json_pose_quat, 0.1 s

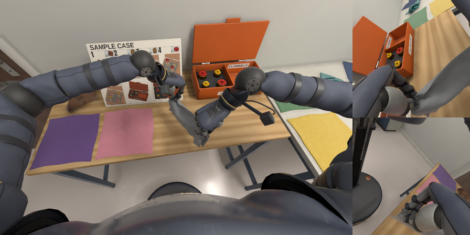R 315 -144 1004, 0 0 -100, -31 95 0, 0, tips 15 39 125, 26 48 125, 7 49 126, -10 43 56, -22 42 51. L 496 -62 1003, -1 0 -100, -38 93 1, 0, tips 15 -37 125, 19 -51 126, 6 -49 126, -10 -43 56, -22 -42 50. Base. Head -8 58. Camera 118 -10 1456, 52 -7 -85, -14 -99 0
{"right": {"position": [0.315, -0.144, 1.004], "rotation": [0.001, -0.155, 0.988, 0.000], "gripper": 0.000, "thumb": [0.015, 0.039, 0.125], "index": [0.026, 0.048, 0.125], "middle": [0.007, 0.049, 0.126], "ring": [-0.010, 0.043, 0.056], "little": [-0.022, 0.042, 0.051]}, "left": {"position": [0.496, -0.062, 1.003], "rotation": [0.004, 0.192, -0.981, -0.002], "gripper": 0.000, "thumb": [0.015, -0.037, 0.125], "index": [0.019, -0.051, 0.126], "middle": [0.006, -0.049, 0.126], "ring": [-0.010, -0.043, 0.056], "little": [-0.022, -0.042, 0.050]}, "base": [0.000, 0.000, 0.000], "head": [-0.139, 1.013]}

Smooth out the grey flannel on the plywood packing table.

{"right": {"position": [0.308, -0.125, 1.004], "rotation": [0.001, -0.082, 0.997, 0.000], "thumb": [0.019, 0.071, 0.110], "index": [0.020, 0.038, 0.120], "middle": [0.004, 0.034, 0.117], "little": [-0.021, 0.041, 0.051]}, "left": {"position": [0.498, -0.072, 1.003], "rotation": [0.001, 0.119, -0.993, 0.003], "thumb": [0.018, -0.069, 0.110], "index": [0.019, -0.037, 0.120], "middle": [0.005, -0.033, 0.117], "little": [-0.021, -0.042, 0.050]}}
